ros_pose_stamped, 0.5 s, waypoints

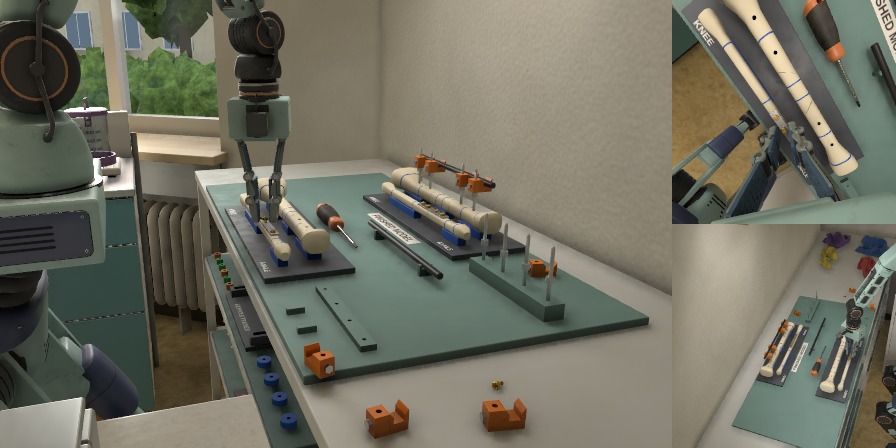R 347 120 83, 1 0 -100, 94 -34 1, 16. Base. Camera 130 -842 357, 32 90 -29, 94 -34 0
pose: {position: {x: 0.3470, y: 0.1202, z: 0.0827}, orientation: {x: 0.818, y: 0.575, z: 0.003, w: 0.002}}
gripper: {position: 0.0165}
base: {forward: 0.0000, left: 0.0000, turn_left: 0.000}

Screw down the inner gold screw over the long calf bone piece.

pose: {position: {x: 0.3471, y: 0.1205, z: 0.0838}, orientation: {x: 0.358, y: 0.934, z: 0.003, w: 0.002}}
base: {forward: -0.0001, left: 0.0001, turn_left: 0.000}
